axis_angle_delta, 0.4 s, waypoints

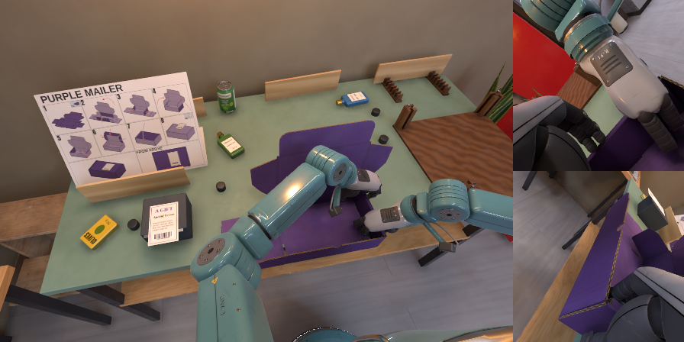R 384 -112 822, 14 -14 -98, 25 96 -11, 10, tips 15 38 124, 21 60 125, 4 66 125. L 462 -77 890, 15 -8 -99, 1 100 -8, 51, tips 15 -14 124, 21 -80 125, 4 -79 126. Base. Camera 143 228 1517, 59 -8 -81, -18 -98 -4

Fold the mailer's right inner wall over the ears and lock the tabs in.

right position: 0.1 0.0 0.0; rotation: -0.96 0.00 -0.28 0.1; gripper: 0.0; thumb: 0.0 0.4 -0.1; index: 0.0 -0.2 -0.1; middle: 0.0 0.0 0.0
left position: 0.0 0.3 1.4; rotation: 0.95 0.32 -0.05 1.7; gripper: 4.8; thumb: 0.0 0.0 0.0; index: -0.1 0.6 -0.1; middle: 0.0 -0.2 0.0
base: 0.0 0.0 0.0
